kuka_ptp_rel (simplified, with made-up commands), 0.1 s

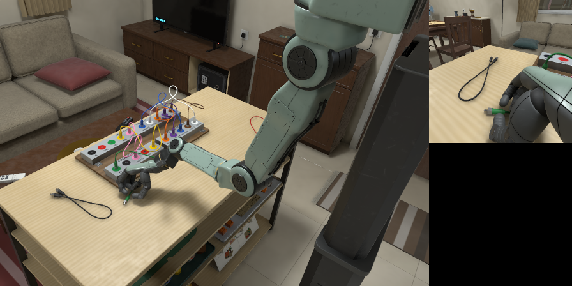R joints 12 9 70 50 -60 -31, 598 78 15, -9 55 -83, 98 21 3, 7, tips 22 37 129, 24 75 131, 8 52 89, -13 49 79. Torso joints 773. Base. Camera -118 680 931, 43 -69 -58, -81 -58 9

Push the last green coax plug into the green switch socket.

PTP_REL {A1 -0.41, A2 0.37, A3 -1.32, A4 0.37, A5 0.81, A6 -0.70}
